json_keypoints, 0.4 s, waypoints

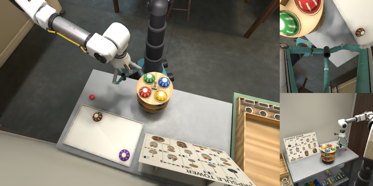R 349 -304 173, -1 -1 -100, -23 -97 1, 18, tips 0 -14 166, 13 8 167, -14 8 167. Base. Camera 764 -328 879, -40 10 -91, 27 96 -1
{"arm": {"points": [350.1, -303.0, 292.9, 352.9, -285.7, 172.7, 344.3, -322.3, 173.1], "thumb": [0.0, -13.9, 166.5], "index": [13.3, 8.0, 166.7], "middle": [-13.9, 8.2, 166.7]}, "base": [0.0, 0.0, 0.000]}

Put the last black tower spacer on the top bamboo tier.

{"arm": {"points": [443.1, -186.4, 390.7, 443.4, -176.6, 270.5, 439.1, -199.1, 270.8], "thumb": [0.0, -8.2, 163.8], "index": [6.3, 4.1, 162.9], "middle": [-6.7, 3.7, 162.8]}}
